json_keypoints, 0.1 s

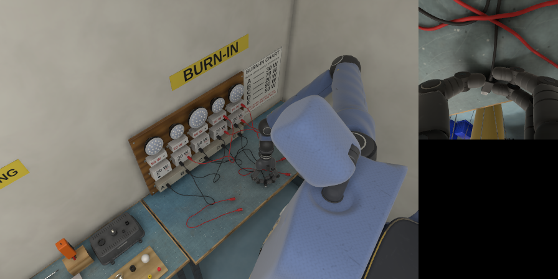R 456 -488 5, -11 16 -98, -65 -75 -5, 10, tips 0 -16 158, 15 16 157, -15 17 160. Base. Camera 8 395 1424, 47 -50 -73, -79 -61 -8
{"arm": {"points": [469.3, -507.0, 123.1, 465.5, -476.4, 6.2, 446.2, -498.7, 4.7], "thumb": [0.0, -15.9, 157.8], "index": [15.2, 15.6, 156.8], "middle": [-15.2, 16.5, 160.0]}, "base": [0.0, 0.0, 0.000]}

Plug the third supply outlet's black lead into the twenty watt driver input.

{"arm": {"points": [470.6, -481.6, 147.0, 463.7, -454.0, 30.0, 450.6, -469.1, 28.9], "thumb": [0.0, -7.0, 153.2], "index": [15.2, 13.2, 156.8], "middle": [-15.2, 6.0, 155.9]}}
